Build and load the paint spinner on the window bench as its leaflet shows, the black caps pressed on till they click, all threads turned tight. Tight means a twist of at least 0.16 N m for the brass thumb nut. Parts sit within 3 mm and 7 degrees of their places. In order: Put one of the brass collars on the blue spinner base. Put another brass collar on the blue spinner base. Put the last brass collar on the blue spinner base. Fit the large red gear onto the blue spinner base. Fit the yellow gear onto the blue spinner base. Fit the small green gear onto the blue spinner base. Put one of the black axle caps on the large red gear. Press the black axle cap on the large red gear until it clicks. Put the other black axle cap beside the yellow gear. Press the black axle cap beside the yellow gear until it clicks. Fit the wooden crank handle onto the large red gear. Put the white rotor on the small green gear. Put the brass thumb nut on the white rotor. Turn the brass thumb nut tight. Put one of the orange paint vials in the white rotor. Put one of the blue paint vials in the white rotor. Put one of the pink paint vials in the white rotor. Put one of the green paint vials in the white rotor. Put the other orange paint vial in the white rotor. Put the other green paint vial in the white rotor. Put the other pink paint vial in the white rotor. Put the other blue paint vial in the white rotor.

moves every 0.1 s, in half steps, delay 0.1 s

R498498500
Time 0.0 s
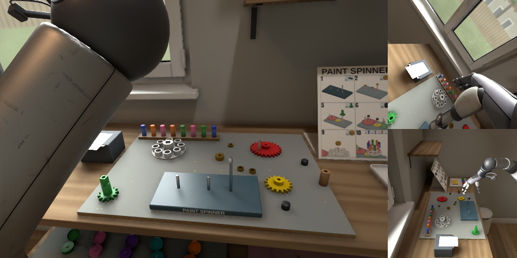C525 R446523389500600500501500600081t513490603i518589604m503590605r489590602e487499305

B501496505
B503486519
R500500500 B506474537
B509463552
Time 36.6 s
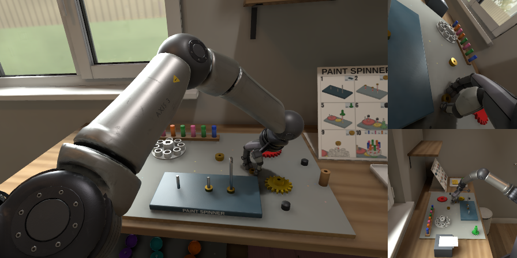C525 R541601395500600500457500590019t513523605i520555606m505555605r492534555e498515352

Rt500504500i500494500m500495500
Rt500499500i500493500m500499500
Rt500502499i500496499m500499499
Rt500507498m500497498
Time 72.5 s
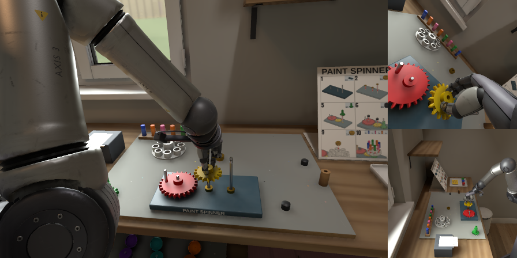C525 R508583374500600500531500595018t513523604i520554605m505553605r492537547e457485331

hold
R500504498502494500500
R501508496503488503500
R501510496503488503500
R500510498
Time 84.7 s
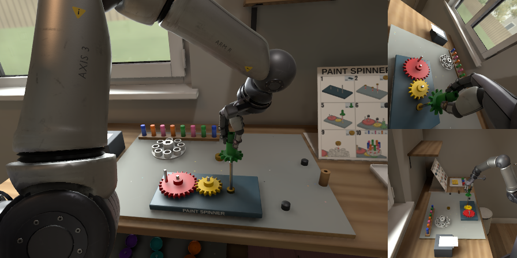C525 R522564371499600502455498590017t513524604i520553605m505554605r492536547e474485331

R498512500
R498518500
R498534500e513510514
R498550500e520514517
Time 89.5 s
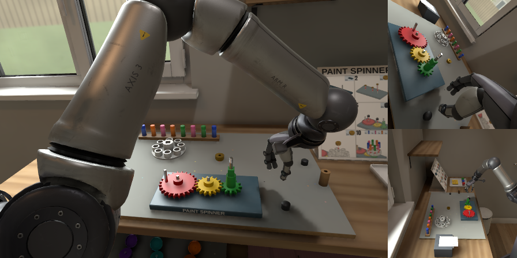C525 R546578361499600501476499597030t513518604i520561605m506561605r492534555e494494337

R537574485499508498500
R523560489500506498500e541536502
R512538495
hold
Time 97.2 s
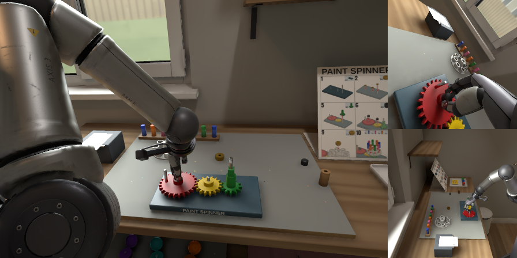C525 R488589377501600499482501598013t512526604i520551606m506552605r492536548e447492338

Rt502508498i499495498
Rt501503500i500498500m500499500
Rt500499500i500501500m500501500
Rt500498500i500502500m500502500
Rt500497500i500504500m500504500
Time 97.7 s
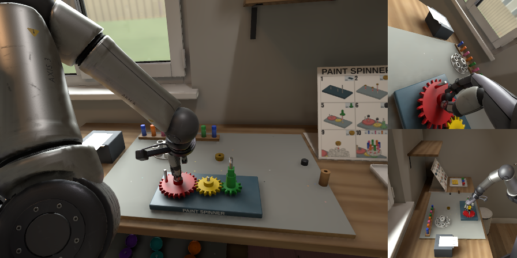C525 R488589377501600499482501598015t512525605i521552606m506553605r492536548e447492338

Rt500496500i500505500m500505500
Rt500495500i500507500m500505500r500499503
Rt500497500r500498505
Ri499502500r500498506
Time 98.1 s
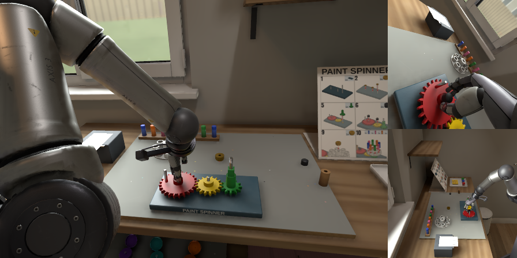C525 R488589377501600499482502598022t512522605i521556606m506557605r492536548e447492338

Rr500499505
hold
hold
R500488500502500500500r500500501
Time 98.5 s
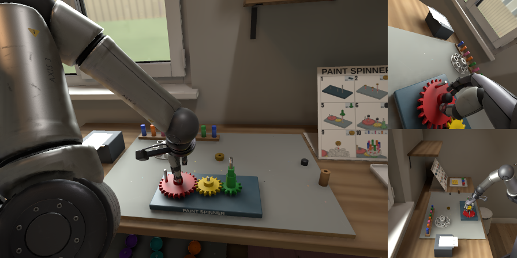C525 R488589377501600499482501598027t512519605i520559606m506559605r492534554e447492338

R500478502504500501500t501503500i500497499m500497500
R500474502t501508498i500495498m500497499
R498476501t500503500i500498500m500497500
R498482500t501507498i500496499m500497499r500500499
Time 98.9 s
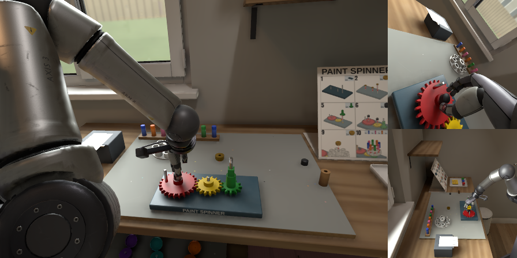C525 R488587377500600500482500598023t513522604i520556605m506557605r492534555e446491336

Rt500498501i500502501m500501501r500501500
Ri500501500m500500501r500500501
Rt500500501i500498501m500497501r500500501
Rt500504500i500496500m500495500
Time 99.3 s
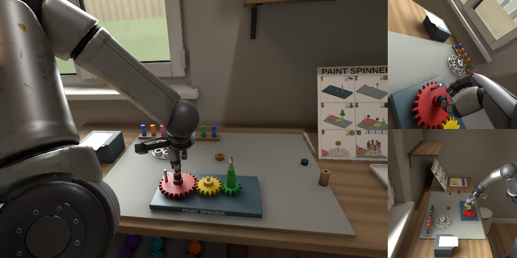C525 R488585377500600500482500598018t513525604i520555605m506556605r492534555e446490335

Rt500505500i500495500m500494500
Rt500505500i500494500m500494500
Rt500501500i500499500m500499500
Rt500508498i499495499m499495498r500500499
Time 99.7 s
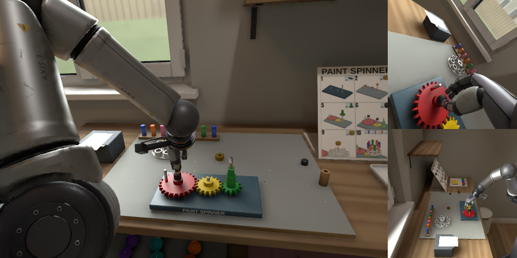C525 R488585377500600500482500598010t513528605i520551606m506550606r492534556e446490335

R498500500t500502500i500498500m500499500
R498504500t500508497i500495498m500495498
R498508500t502514494i499492497m500492496r500500498
R498512500t500498501i500501500m500501500r500500501
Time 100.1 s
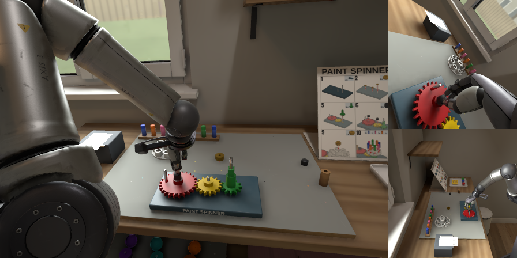C525 R488585377500600500482500598002t513533604i520547605m505547605r492534555e446490335

R498514500r500500501
R499516498t499493503m500504502
R499520498t498493503
R498524500t498492502
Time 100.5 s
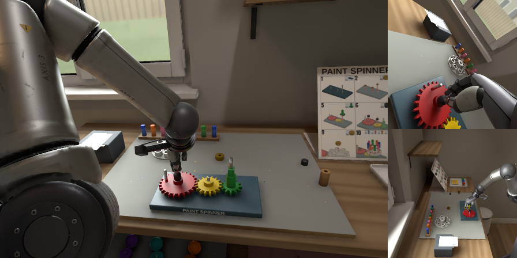C525 R488586378500600501482499598000t514536603i520548605m505547605r492534555e447490336

R498526500t498490503
R500530500t498489503
R500532500t498488503
Rt498487503
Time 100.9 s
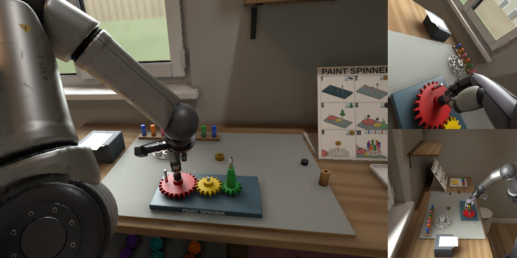C525 R488586377500600502482499598000t513536603i520548605m505548605r492534556e447491336

R500534502t498485504
Rt499495502i500499500m500499500
R502504507500500500500t500503500i499496499m500496499r500500498
Rt501510496i499493497m499493497
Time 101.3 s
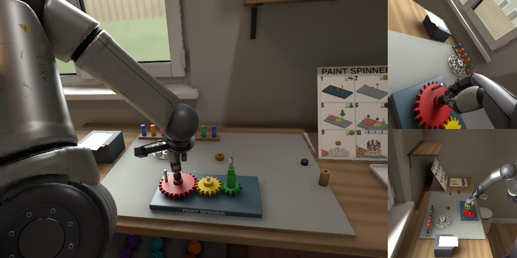C525 R488586377500600502482498598000t513536602i520547605m505548605r492534555e447491337

Rt501511495i499493497m499491496r500500497
R501504504500500500500t501512495
Rr500500498
R498502501r500500498
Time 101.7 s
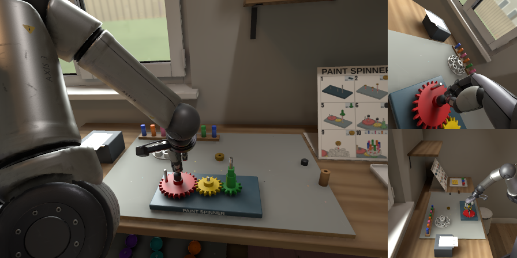C525 R488586378500600502482498598000t514539601i519545604m505542603r492534552e447490336

R498500500t498490504i500503502m501506503r500500503
R497498497498500500500t498488504i500503501
R495496495t498480504i501508501m501511502
Rt499474502i500511500m500513501
R498498493498500500500t499474501m500510500
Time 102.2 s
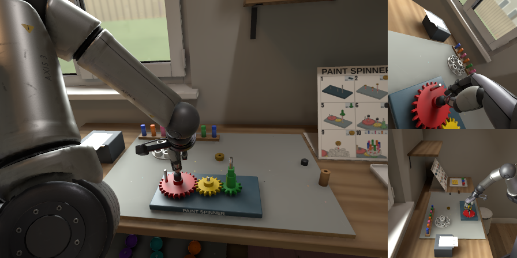C525 R488586378500600501482499598002t513534604i520549605m506548605r492534555e447490335

R499498498t500491500
Rt500503500
Rt501508500
hold
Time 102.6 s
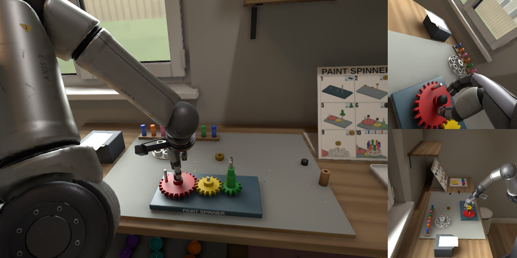C525 R488586377500600500482500598032t512514605i520558605m505558605r492534555e446490335

hold
R498508500
R499518498
R499522498
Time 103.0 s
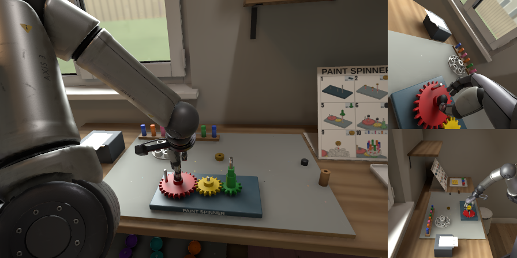C525 R488586377500600500482500598026t513520605i520558605m505558605r492534555e446490335

R499520498
R498512500
R498506500
hold
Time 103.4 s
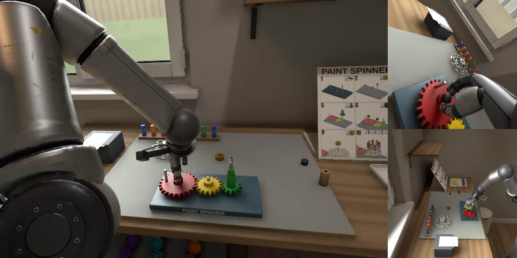C525 R488589377500600500482500598026t513520605i520558605m505558605r492534555e448491338

Rt500505500i500495500m500496500
Rt500506500m500495500
Rt500506500i500494500m500495500
Rt500501500i500494500m500495500
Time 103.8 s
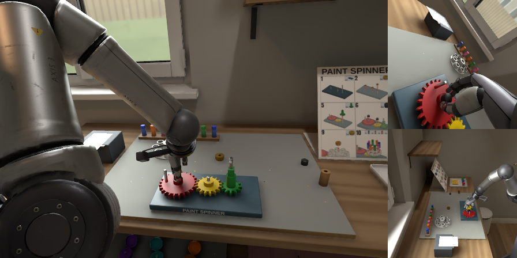C525 R488589377500600500482500598019t513523605i520554606m505555605r492534555e448492338

Rt500500499i500494500m500495500
Rm500495500
Ri500500499
Rt500506499i500498499m500500499
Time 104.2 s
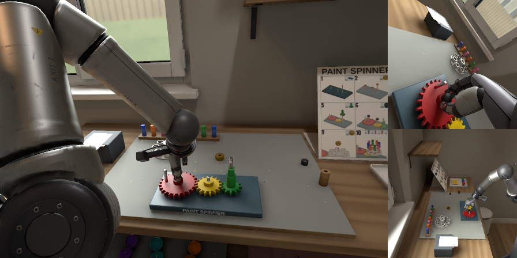C525 R488589378500600500482500598016t513522605i520550606m506550606r492534555e448492338

Rr500500499
R499496498
R498492500t500504499r500500498
R498490500
R498488500
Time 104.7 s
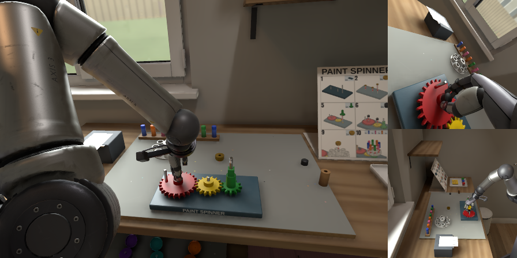C525 R488589377500600500482500598015t513524605i520551606m506551605r492534554e448492338

hold
hold
hold
hold
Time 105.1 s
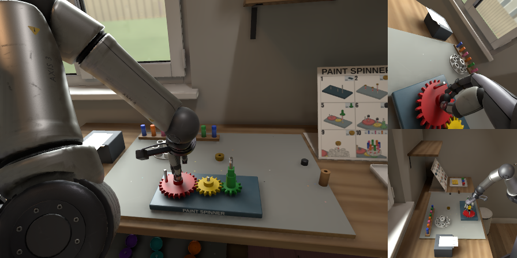C525 R488588377500600500482500598015t513523605i521551606m506551605r492534553e447491337

Rt500502500i500498500
Rt500501500i500501500m500501500
Rt500499500i500502500m500502500
Rt500497500i500503500m500503500
Rt500496500i500504500m500504500
Rt500496500i500507500m500506500r500500501
Rt500499499
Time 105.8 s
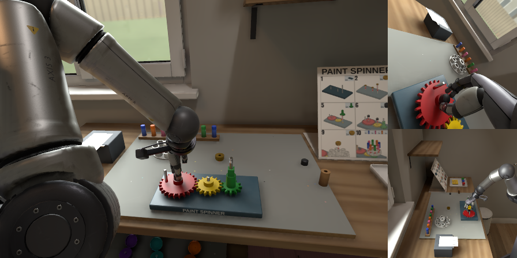C525 R488588377500600500482500598021t512520605i521554606m506554605r492534553e447491337

Ri499503499r500500502
Rt500501500
hold
hold
hold
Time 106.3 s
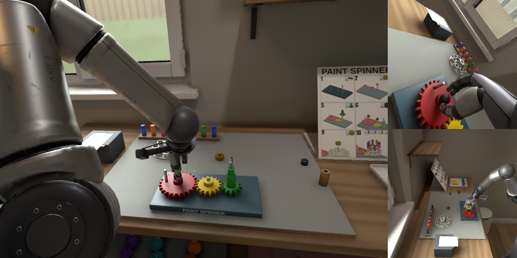C525 R488588377500600500482500598027t512520605i520559605m506559605r492534555e447491337

R504482501500502500500t500498500i500503500m500502500
R516466504500504500500
R545460511500512500500i500502500
R574468517500518500500
R605478526500524500500e558504531
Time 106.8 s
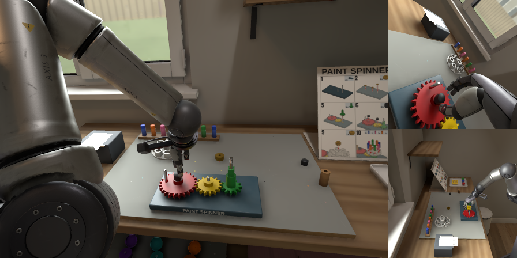C525 R490584378500600500484500599031t512518605i520561605m506561605r492534555e448489335

R622488531500528500500e572514543
R632494533500528500500e579520547
R634498532500528500500e583526546
R636500532500528498500
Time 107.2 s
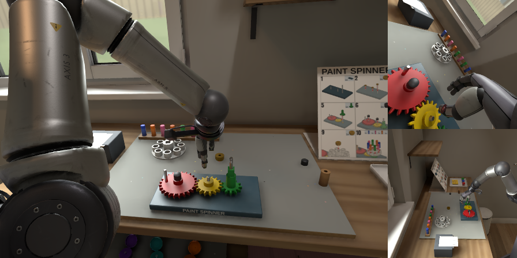C525 R508582383499600500498500600031t512518605i520561605m506561605r492534555e458491340

R636504532500526498500
R638506533500524498500
R638508533500522498500e590548535
R636510532500522498500e591556533
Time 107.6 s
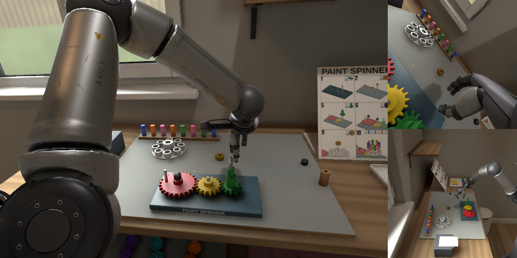C525 R530582388499600500512500599031t512518605i520561605m506561605r492534555e473496347

R636512532500520498500e590562529
R634514532500518498500e594568521
R634516532500518498500e597576516
R634520532500516498500e599584508
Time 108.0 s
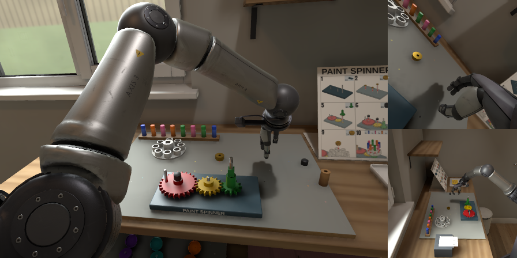C525 R552584393499600500523501597031t512518605i520561605m506561605r492534555e487505351

R630522531502514499500e601594501
R618526530502512499500
R603528526
R578530520502506499500
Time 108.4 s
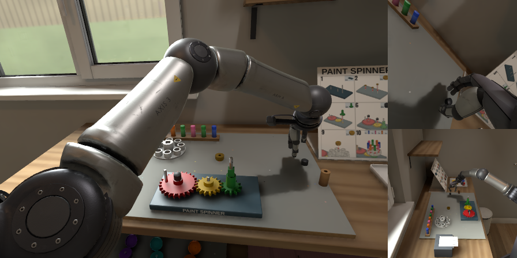C525 R573588398499600499531501595031t512518605i520561605m506561605r492534555e502519352

R555530512
R531522508
R514512503500502498500
hold
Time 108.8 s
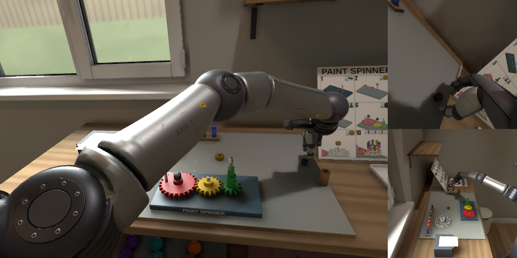C525 R583593400500600500533500594031t512518605i520561605m506561605r492534555e512530349

hold
hold
hold
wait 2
R493512504
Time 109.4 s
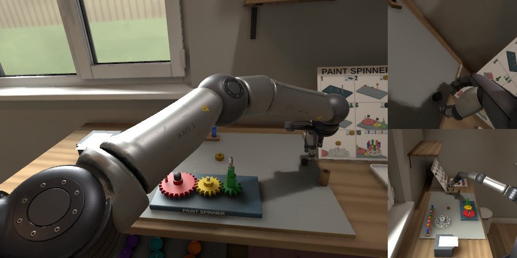C525 R584594401500600500534500594031t512518605i520561605m506561605r492534555e513531349

R490526508
R487534509
R490534508t500501500i500501500
R491526504t501506499i500498500m500498500
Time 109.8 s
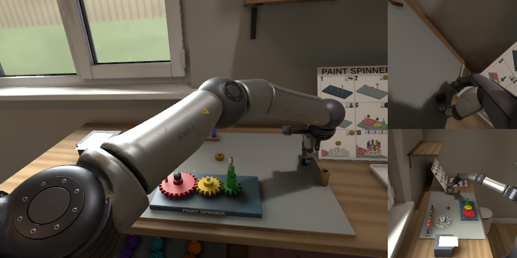C525 R583598402500600500534500594031t512518605i520561605m506561605r492534555e513533349

R493516502t500501500m500499500
R496508501t500504499m500498499
Rt500498500m499500500
hold
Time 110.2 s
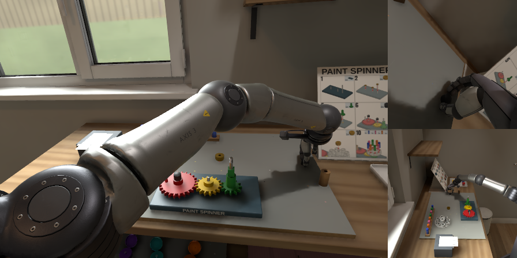C525 R582601403500600500534500594027t513521604i520559605m506560605r492534555e513534350

Rt500502500i500497500m500497500
Ri500496500m500496500
Rt500504500i500496500m500496500
Rt500503500i500496500m500496500
Rt500503500i500496500m500496500
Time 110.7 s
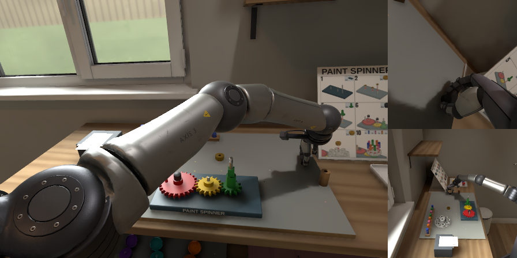C525 R582601403500600500534500594022t513522604i520556605m505557605r492534555e513535350

Rt500503500i500496500m500496500
Rt500501500i500496500m500496500
Rt500499500i500499500m501500500
Rt500505499i500499499m500499499
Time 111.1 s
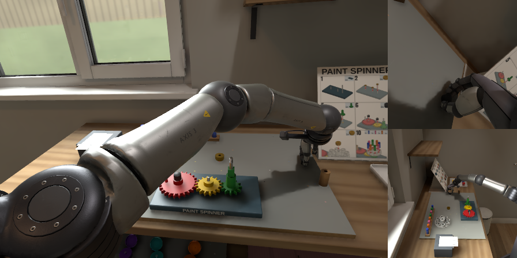C525 R582601403500600500534500594016t513524604i520552605m505552605r492534555e513535350

Rt501510498i499497499m500498499r500500498
Rm499496499
Rt501509498i499495499r500500497
Ri499494498m500494498
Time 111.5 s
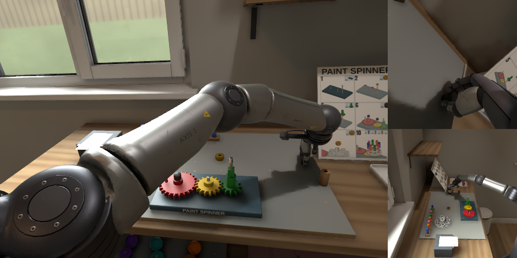C525 R582601403500600500534500594014t513526604i520553605m505552605r492534554e513535350

Rt501509497r500500498
Rr500500498
hold
Rr500500498
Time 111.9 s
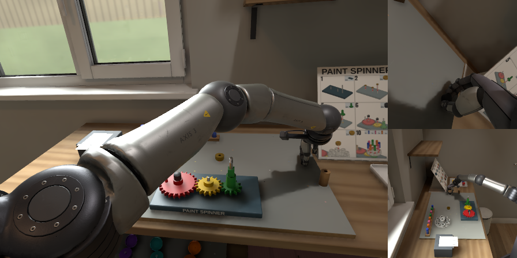C525 R582601403500600500534500594014t513525604i520552605m505551605r492534552e513535350

R497496497
R492480498i500495499r500500498
R483462496
R459446492
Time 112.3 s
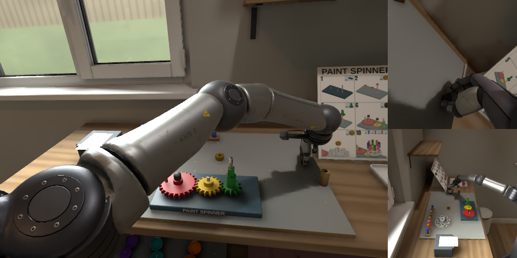C525 R582600403500600500534500594014t513525604i520552605m505551605r492534549e513534350

R434440485500500502500r500501499e435420521
R406440479e414404522
R389444474e399402516
R378452469500500500500e394402504
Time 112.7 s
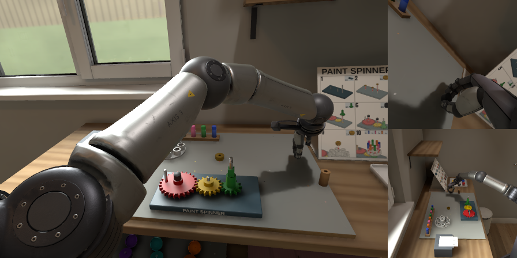C525 R574592401500600500533500594014t513525604i521551605m505551605r492535548e504522353

R371458465r500501499e392410495
R367466462e392418487
R365470462e391428481
R366476460e393436475
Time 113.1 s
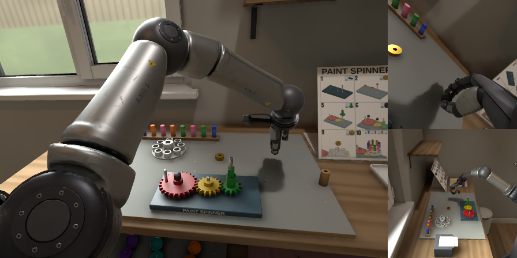C525 R555585397500600501534499594014t513525604i521551605m505551605r492536547e487507353

R366480458e392444471
R367484454e393452465
R368488452e393458459
R371492447e396466453
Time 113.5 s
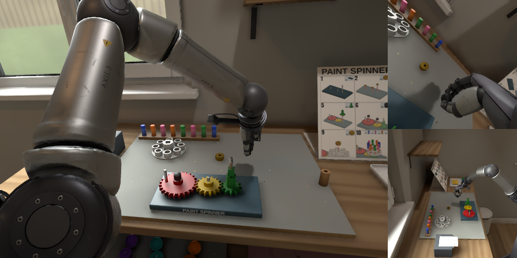C525 R536582392500600501534499594014t513525604i521551605m505551605r492536547e470497349

R379496441e399472450
R396504437
R417510436
R447518441498500500500
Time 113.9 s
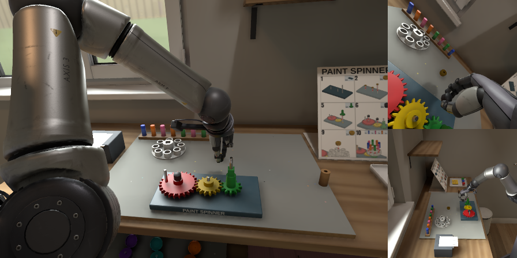C525 R514581383500600501534499594014t513525604i521551605m505551605r492536547e453492341

R472522454
R489518470
R496510484
hold
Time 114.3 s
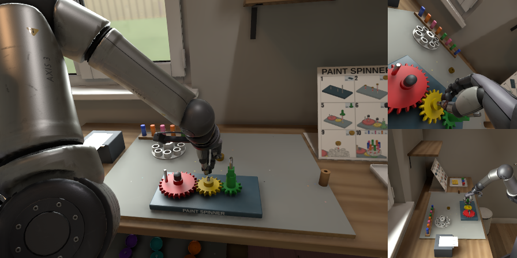C525 R508584375500600500534500594014t513525604i521551605m505551605r492536547e448492339

hold
hold
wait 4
R499504496504500499500
R500508494507500498500
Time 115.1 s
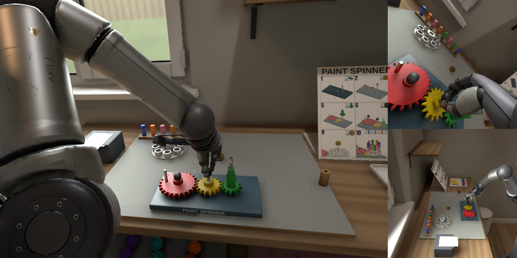C525 R508585374500600500534500594014t513525604i521551605m505551605r492536547e448492339

R500510494507500498500
R499510498
R499510498
R498510500
